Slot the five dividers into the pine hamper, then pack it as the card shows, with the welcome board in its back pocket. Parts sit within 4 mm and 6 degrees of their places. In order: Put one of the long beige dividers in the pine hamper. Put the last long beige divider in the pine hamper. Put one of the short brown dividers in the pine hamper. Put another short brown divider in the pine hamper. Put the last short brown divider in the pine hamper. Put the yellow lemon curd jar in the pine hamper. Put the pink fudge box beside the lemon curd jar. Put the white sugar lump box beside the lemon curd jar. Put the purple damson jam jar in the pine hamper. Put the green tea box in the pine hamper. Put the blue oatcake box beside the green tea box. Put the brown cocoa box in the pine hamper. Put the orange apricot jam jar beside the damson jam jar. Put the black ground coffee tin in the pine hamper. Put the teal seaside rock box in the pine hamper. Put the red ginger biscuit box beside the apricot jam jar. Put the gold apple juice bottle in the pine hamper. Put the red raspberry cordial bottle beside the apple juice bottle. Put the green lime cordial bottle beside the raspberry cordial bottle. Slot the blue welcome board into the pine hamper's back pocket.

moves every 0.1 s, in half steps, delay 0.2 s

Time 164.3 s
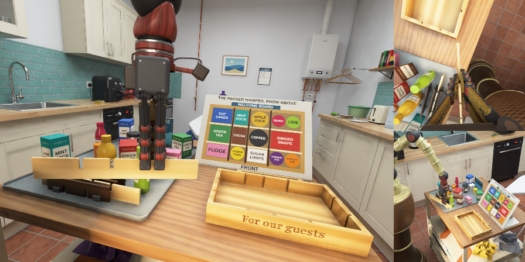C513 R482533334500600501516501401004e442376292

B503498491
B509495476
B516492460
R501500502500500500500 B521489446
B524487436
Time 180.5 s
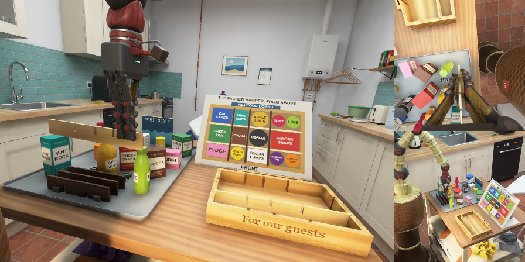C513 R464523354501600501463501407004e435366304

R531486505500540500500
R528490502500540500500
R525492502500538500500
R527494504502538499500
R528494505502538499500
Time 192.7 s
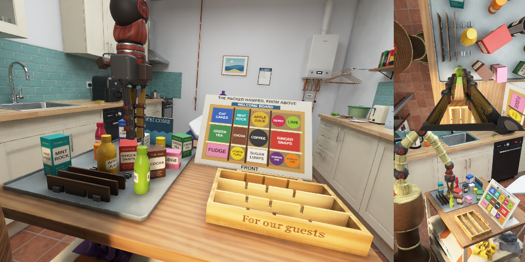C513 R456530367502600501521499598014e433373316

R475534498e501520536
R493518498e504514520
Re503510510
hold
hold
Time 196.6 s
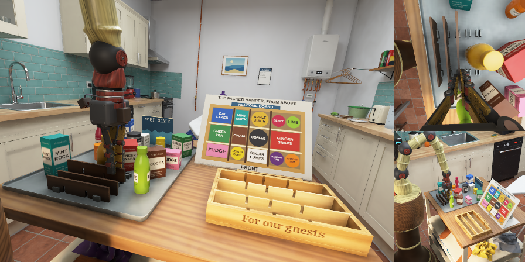C513 R447549368501600502521498598004e434383329

R517392499498492501500
R533402498498486501500
R555426500497478500500
R574452501497470500500
R586476503497464500500
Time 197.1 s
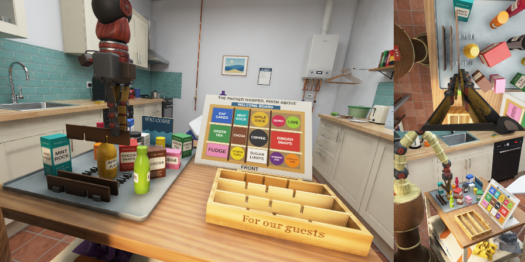C513 R453524368500600502511498599004e431369312

R593490502500462500500
R594498499500462500500
R591498499499462498500
R590500498500460497500
R589502500500460497500
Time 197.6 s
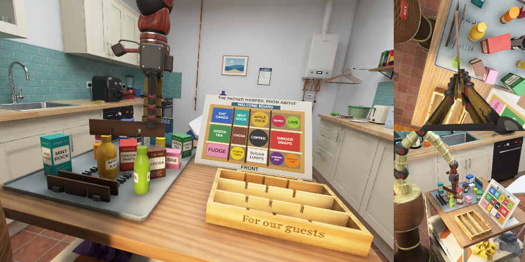C513 R477521369499600501477499597004e442371313

R589508500500460497500
R591516502500462497500
R591522499500462497500
R591524499500460497500
R589524500502460499500
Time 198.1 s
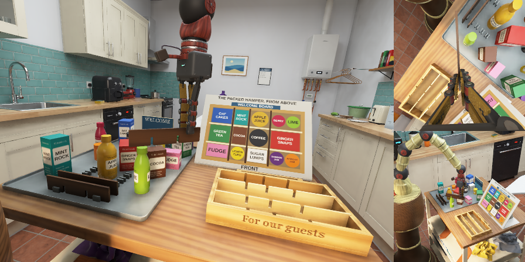C513 R501525370499600501444499583004e456378316

R588524502502462499500
R588522502500462497500
R587524500500460497500
R587524500500460497500
R588524502500462497500
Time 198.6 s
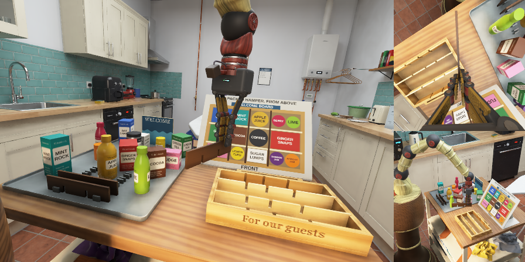C513 R526532371499600500418499557004e471389320

R588526502500462497500
R584532500500462497500
R568536500502468499500
R550536500502478499500
R528526500500488497500
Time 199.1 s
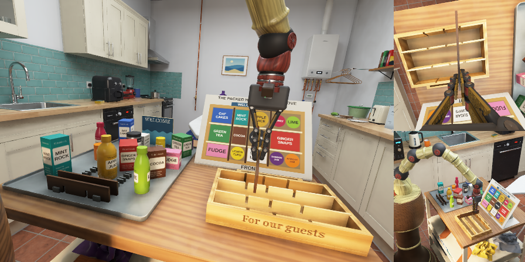C513 R549540372499600500404499526004e485403322

R510512499500494497500
R499502498
hold
hold
hold
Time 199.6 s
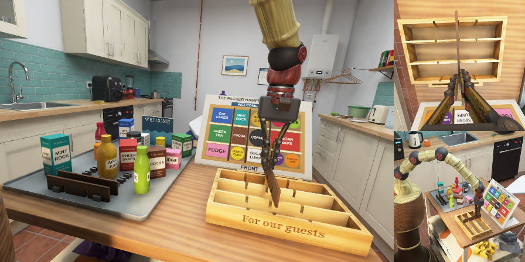C513 R553545372500600500402500520004e488408323

hold
hold
R496494498
R495494497
R495494497
hold
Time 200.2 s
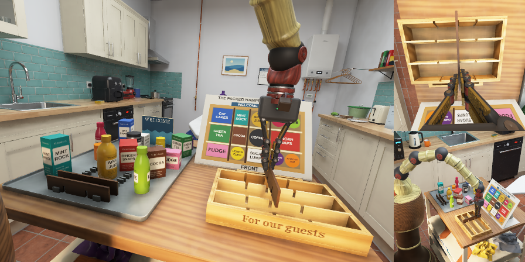C513 R553545372500600500402500520004e488408323

hold
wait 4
R499498498
R500502497
R500506497
R502506496500502497500
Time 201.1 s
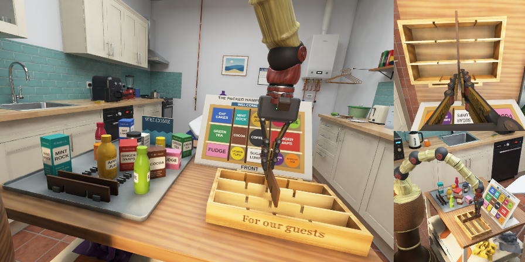C513 R553545372500600500402500520004e489408323

R499506496
R497506497
R497506497
R496504498
R496502498
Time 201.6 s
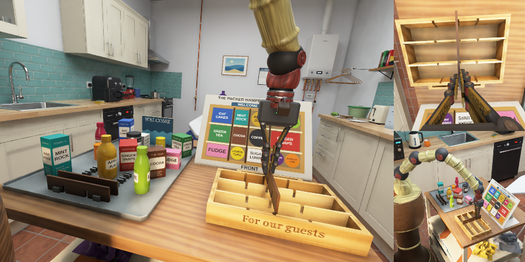C513 R553548371501600500402501521004e489409323

R494500500
R492500499
R489500499
hold
R493502498
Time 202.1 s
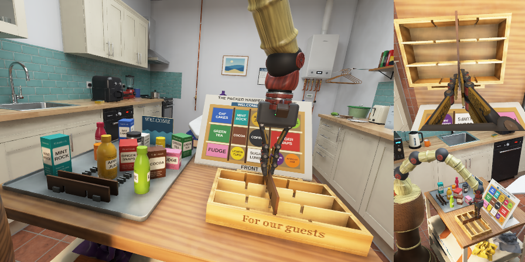C513 R552548371501600500402501521004e489409324

R496500498
R499502498
R500502497
R500504497
R500504497
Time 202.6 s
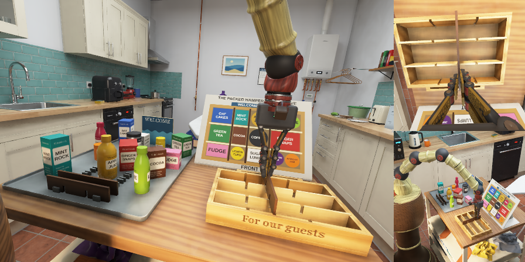C513 R552550371501600500402501521004e489410324

hold
hold
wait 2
R499496498
R497500500
R497506500
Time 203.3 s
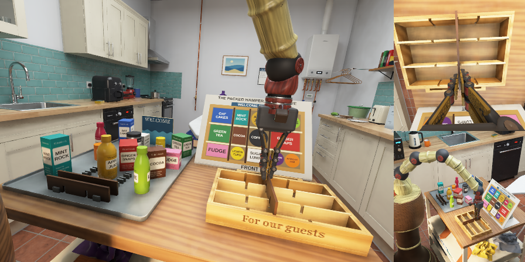C513 R553551371501600500402501521004e490411324

R499508498
R499508498
R499506498500500500500
R497508497
R497508497
